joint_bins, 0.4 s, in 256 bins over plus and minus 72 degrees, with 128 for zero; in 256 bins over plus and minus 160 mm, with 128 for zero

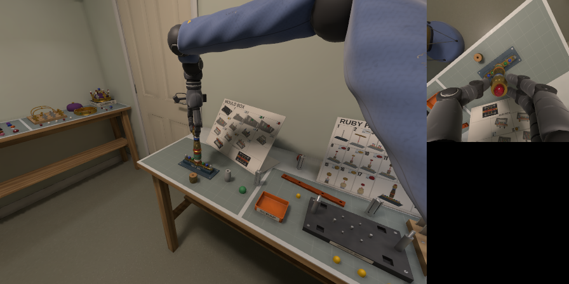R joints 126 3 -115 76 -78 41 142, 823 101 1063, -1 0 -100, 96 29 -1, 31, tips 0 -27 177, 15 26 179, -15 27 178. Torso joints 520. Base. Head 2 28. Camera 148 1 1364, 88 3 -47, 3 -100 0

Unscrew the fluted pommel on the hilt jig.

129 128 127 129 130 129 125 18 128 150 118 128 112 121 128 111 121 128 128 128 128 128 128
